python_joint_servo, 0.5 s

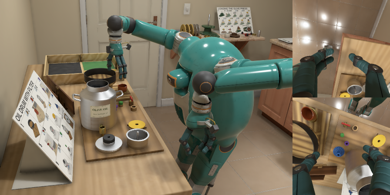R joints 100 60 -62 107 105 -101 -39, 421 -144 205, -1 0 -100, -34 94 0, 109, tips 0 -64 145, 12 62 147, -12 62 147. L joints 89 126 -81 127 -73 80 27, 268 464 140, 0 0 -100, 99 12 0, 37, tips 0 28 146, 12 -27 147, -12 -27 147. Torso joints 474. Base. Camera 660 1165 683, -27 -87 -42, -96 28 4
right.servo_j([1.753, 1.051, -1.090, 1.868, 1.840, -1.756, -0.677])
right.gripper.move(0.109)
right.move_thumb(0.000, -0.064, 0.145)
right.move_index(0.012, 0.062, 0.147)
right.move_middle(-0.012, 0.062, 0.147)
left.servo_j([1.546, 2.199, -1.416, 2.217, -1.265, 1.401, 0.469])
left.gripper.move(0.037)
left.move_thumb(0.000, 0.028, 0.146)
left.move_index(0.012, -0.027, 0.147)
left.move_middle(-0.012, -0.027, 0.147)
torso.move(0.474)
base.move(0.000, 0.000, 0.000)

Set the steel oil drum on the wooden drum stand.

right.servo_j([1.918, 0.692, -1.140, 1.365, 1.778, -1.819, -0.954])
right.gripper.move(0.110)
right.move_index(0.012, 0.063, 0.147)
right.move_middle(-0.012, 0.063, 0.147)
left.servo_j([1.549, 2.203, -1.414, 2.218, -1.263, 1.401, 0.467])
left.gripper.move(0.038)
left.move_index(0.012, -0.026, 0.147)
left.move_middle(-0.012, -0.026, 0.147)
